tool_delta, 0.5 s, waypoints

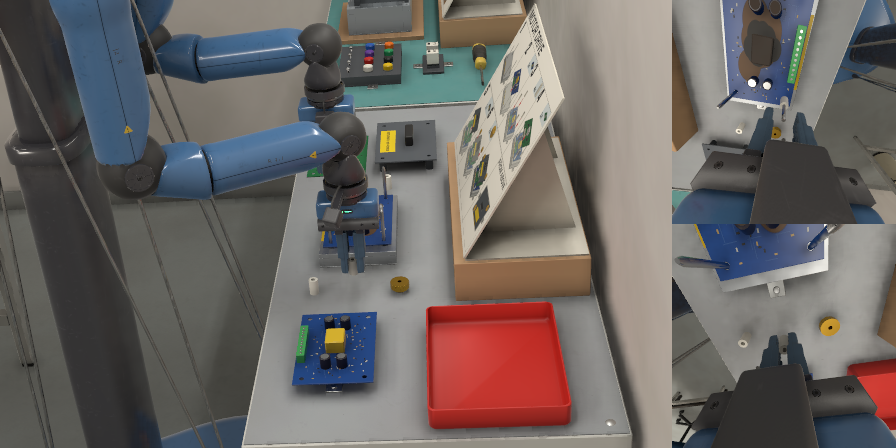R -56 933 1539, 0 100 0, 100 0 -6, 14. L -85 879 1793, 0 100 1, -100 0 7, 31. Base. Camera 987, -4 49 87, 100 9 0

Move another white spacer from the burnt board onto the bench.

R498501534500500499486 L501501553500501499500 B500500500
